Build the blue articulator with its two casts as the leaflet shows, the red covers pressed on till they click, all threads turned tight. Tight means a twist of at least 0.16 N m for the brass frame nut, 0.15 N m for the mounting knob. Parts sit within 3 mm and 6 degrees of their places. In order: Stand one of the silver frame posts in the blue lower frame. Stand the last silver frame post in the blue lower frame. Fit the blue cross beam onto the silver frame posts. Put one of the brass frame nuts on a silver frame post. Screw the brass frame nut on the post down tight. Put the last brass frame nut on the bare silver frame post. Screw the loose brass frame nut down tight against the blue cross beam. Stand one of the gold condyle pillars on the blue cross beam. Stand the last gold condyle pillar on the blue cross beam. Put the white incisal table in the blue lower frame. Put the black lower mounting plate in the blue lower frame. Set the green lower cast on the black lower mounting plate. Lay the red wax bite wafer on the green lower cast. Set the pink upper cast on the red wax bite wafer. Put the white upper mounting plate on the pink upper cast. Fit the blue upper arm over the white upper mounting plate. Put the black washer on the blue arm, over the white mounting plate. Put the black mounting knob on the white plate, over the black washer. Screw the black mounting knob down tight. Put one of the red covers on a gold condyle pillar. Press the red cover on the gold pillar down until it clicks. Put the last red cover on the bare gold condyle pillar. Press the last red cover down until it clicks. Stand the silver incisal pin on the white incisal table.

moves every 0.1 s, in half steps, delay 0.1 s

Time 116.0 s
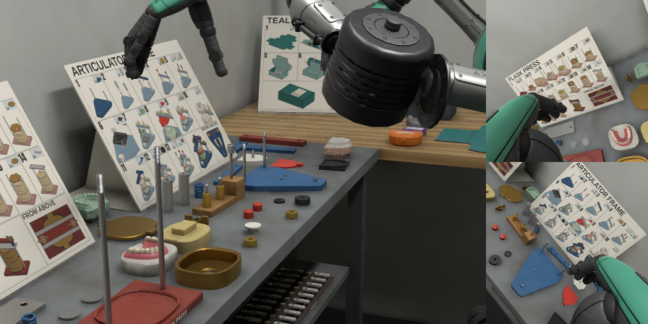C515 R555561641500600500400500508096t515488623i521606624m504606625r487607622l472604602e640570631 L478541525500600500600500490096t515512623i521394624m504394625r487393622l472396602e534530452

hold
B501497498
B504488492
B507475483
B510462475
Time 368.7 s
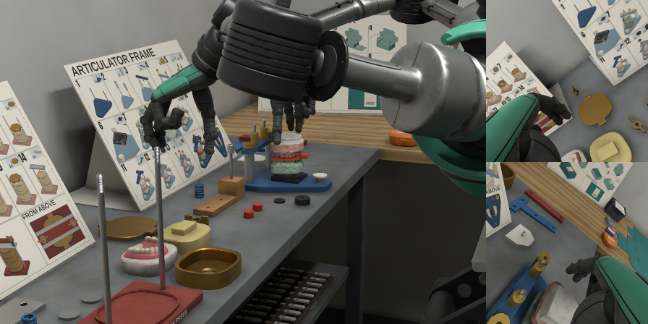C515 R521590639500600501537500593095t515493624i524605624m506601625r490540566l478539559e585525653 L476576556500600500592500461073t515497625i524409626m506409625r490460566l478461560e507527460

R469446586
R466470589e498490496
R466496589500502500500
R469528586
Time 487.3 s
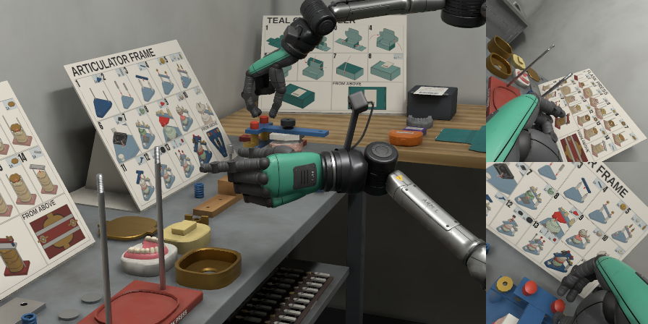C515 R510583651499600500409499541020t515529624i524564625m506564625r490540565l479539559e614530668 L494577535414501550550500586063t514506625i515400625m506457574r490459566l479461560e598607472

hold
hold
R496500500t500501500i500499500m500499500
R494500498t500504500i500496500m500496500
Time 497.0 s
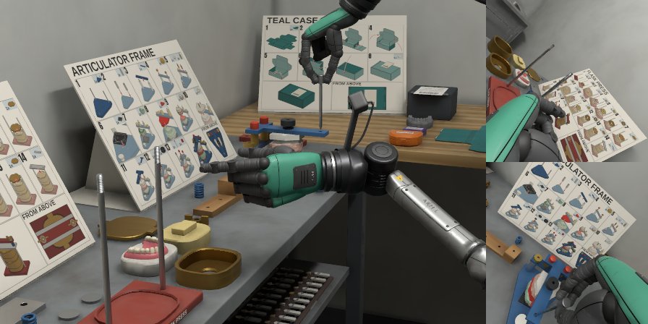C515 R538563631501600497409502541006t515537624i524557625m506558625r490543556l478541551e629520673 L494577535414501550550500586063t514506625i515400625m506457574r490459566l479461560e598607472

R502506500
R502506500
R500506500
R500504500
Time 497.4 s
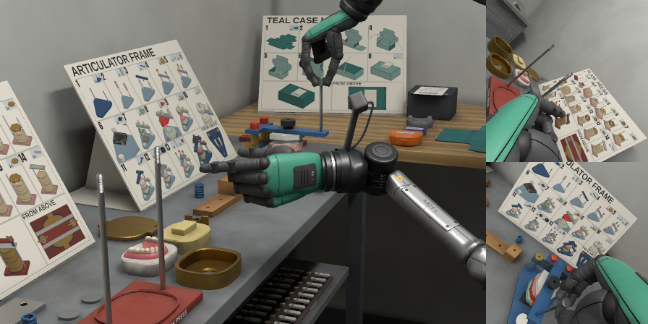C515 R538565631501600497409502541006t515537624i524557625m506558625r490543556l478541551e629520673 L494577535414501550550500586063t514506624i515400625m506457574r490459566l479461560e598607472

R500504500
hold
hold
hold
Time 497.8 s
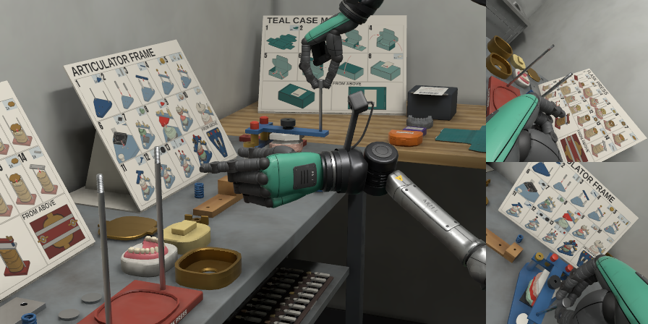C515 R538565631502600497409502541006t515537624i524557625m506558625r490543556l478541551e629521673 L494577535414501550550500586063t514506625i515400625m506457574r490459566l479461560e598607472

R502512500
R502524498
R500530498
R500528500
R500528500
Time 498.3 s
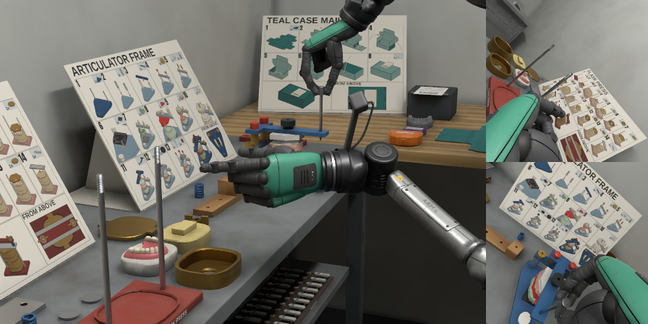C515 R538570631502600497409502541006t515537624i524557625m506558625r490543556l478541551e628523674 L494577535414501550550500586063t514506625i515400625m506457574r490459566l479461560e598607472

R502530500
R502530500e500506502
R500528500e502502502
R500526500
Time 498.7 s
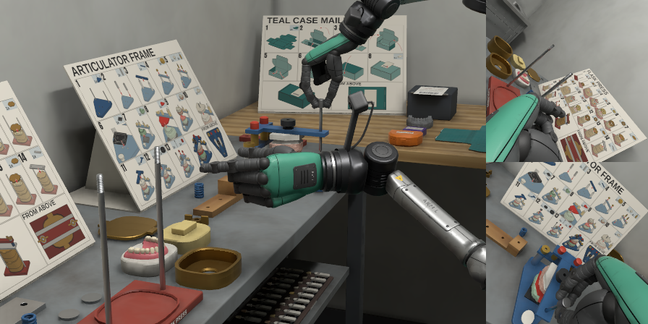C515 R538576631502600497409503541006t515537624i524557625m506558625r490543556l478541551e628524674 L494577535414501550550500586063t514506625i515400625m506457574r490459566l479461560e598607472

R500528500
R500528500
R502528500
R502520500
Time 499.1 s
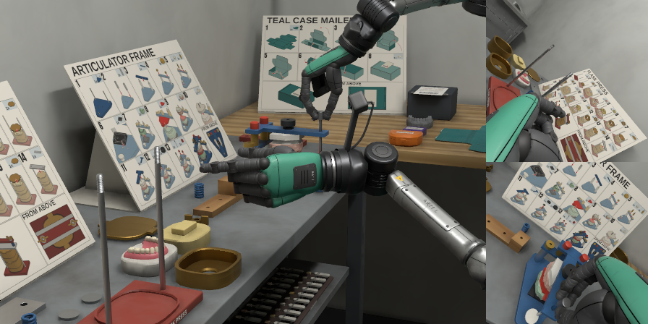C515 R538582631502600497409503541006t515537624i524557625m506558625r490543556l478541551e627526675 L494577535414501550550500586063t514506624i515400625m506457574r490459566l479461560e598607472

R500512498
R500506498
R500504498
R500504498
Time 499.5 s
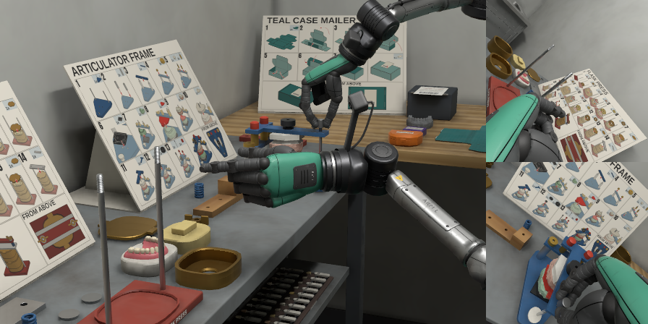C515 R538585631502600497409502542006t515537624i524557625m506558625r490543556l478541551e627527675 L494577535414501550550500586063t514506624i515400625m506457574r490459566l479461560e598607472

R500504500
R502502500
R502502500
hold
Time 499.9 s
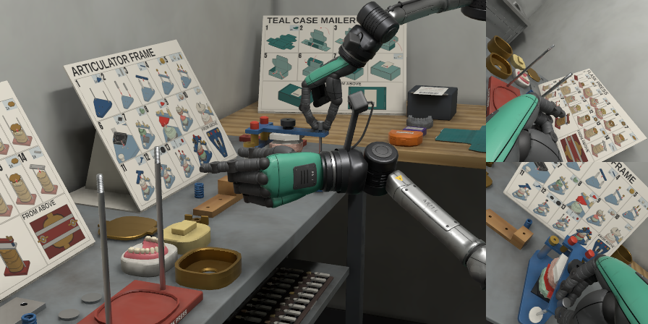C515 R538586631502600497409503541006t515537624i524557625m506558625r490543556l478541551e627528675 L494577535414501550550500586063t514506624i515400625m506457574r490459566l479461560e598607472

hold
hold
Rt501505499i499497499m500498499
Rt500501500i500499500m500499500
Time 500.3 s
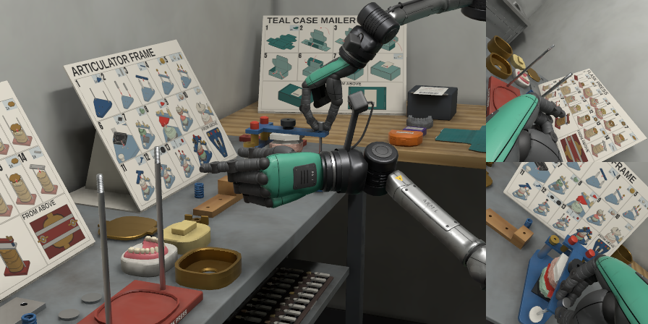C515 R538586631502600497409502542006t515536624i524558625m506558625r490543556l478541551e627528675 L494577535414501550550500586063t514506624i515400625m506457574r490459566l479461560e598607472

Rt500499500i500501500m500501500
Rt500499500i500502500m500502500
Rt500498500i500503500m500503500
Rt500497500i500503500m500503500
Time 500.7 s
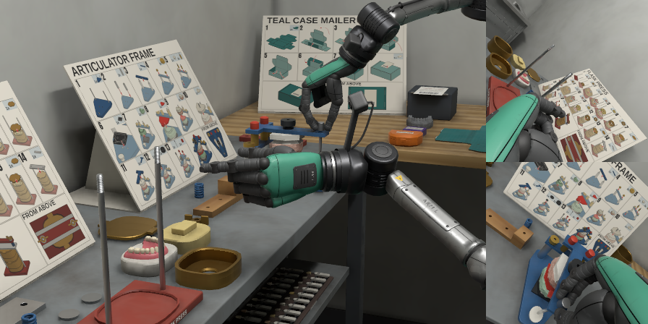C515 R538586631502600497409502542009t515535625i524559625m506559625r490543556l478541551e627528675 L494577535414501550550500586063t514506624i515400625m506457574r490459566l479461560e598607472

Rt500491500i500508500m500509500r500499504l500500502
Rt500486500i500513500m500513500l500499503
Rr500498507l501498506
Rm500507500r500500504l500499504
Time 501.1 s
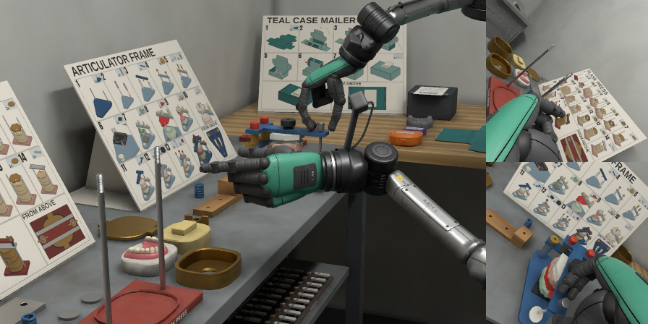C515 R538586631502600497409502541034t515522625i524572625m506572625r490542560l478540554e627528675 L494577535414501550550500586063t514506624i515400625m506457574r490459566l479461560e598607472

Rr500501503l500500502
Rr500500502l500500502
Rt500499500
hold
Rr500499501l501500502
Rr500499501
hold
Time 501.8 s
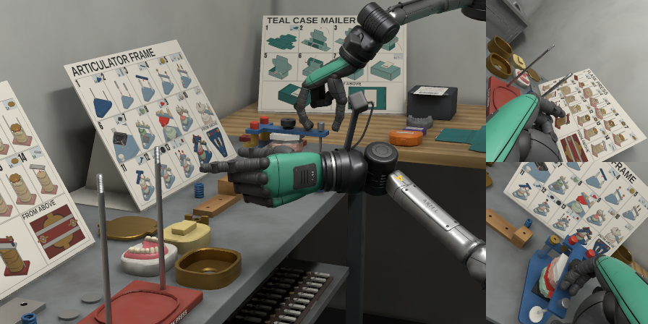C515 R538586631502600497409502542040t515519625i524574625m506575625r490540565l479539559e627528675 L494577535414501550550500586063t514506624i515400625m506457574r490459566l479461560e598607472

Rr500500501
R500488500r500500501
R502468502
R510454519
R528452547502500500500e549488516
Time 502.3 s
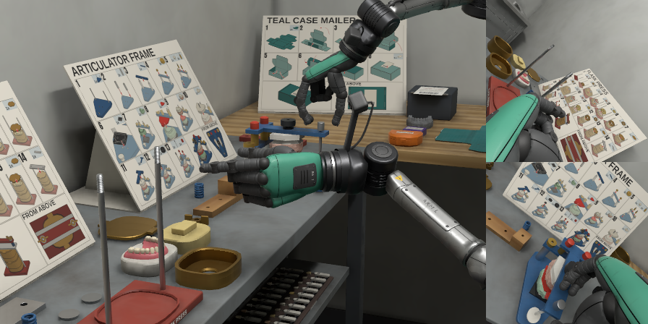C515 R539581633501600497409502541040t515519625i524574625m506575625r490540566l479539560e629526675 L494577535414501550550500586063t514506624i515400625m506457574r490459566l479461560e598607472

R540452568502500502500
R544452578502500502500
R540458570502500500500
R533466557
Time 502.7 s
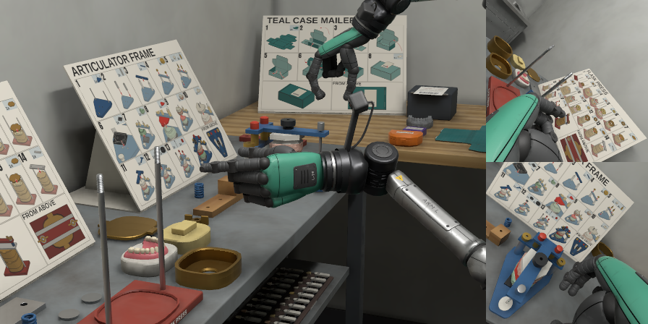C515 R547571647500600499409500541040t515519625i524574625m506575625r490540566l479539560e643527680 L494577535414501550550500586063t514506625i515400625m506457574r490459566l479461560e598607472

R523478538502500500500
R511488517502500500500
hold
hold
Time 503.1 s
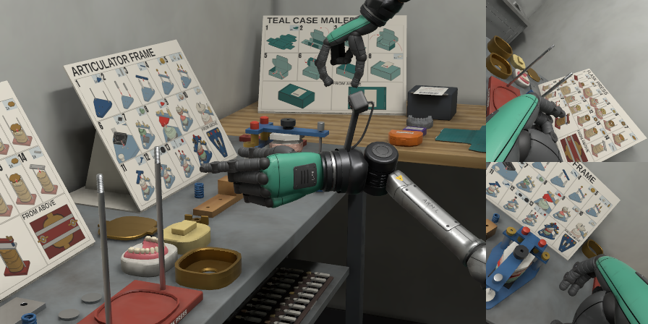C515 R550568652500600500409500541040t515519625i524574625m506575625r490540566l479539560e648528682 L494577535414501550550500586063t514506624i515400625m506457574r490459566l479461560e598607472

hold
R500500500
hold
hold
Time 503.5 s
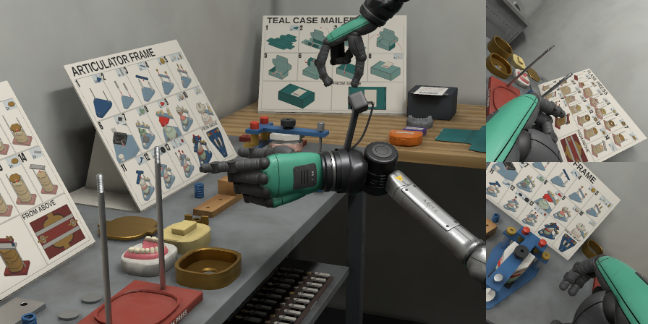C515 R550568652500600500409500541040t515519625i524574625m506575625r490540566l479539560e648528681 L494577535414501550550500586063t514506624i515400625m506457574r490459566l479461560e598607472

hold
hold
hold
hold
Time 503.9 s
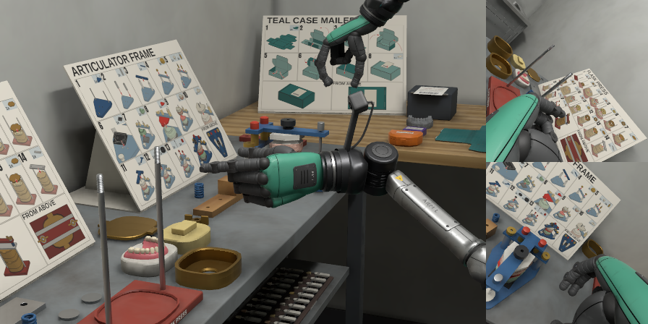C515 R550568652500600500409500541040t515519625i524574625m506575625r490540566l479539560e648528681 L494577535414501550550500586063t514506624i515400625m506457574r490459566l479461560e598607472

done
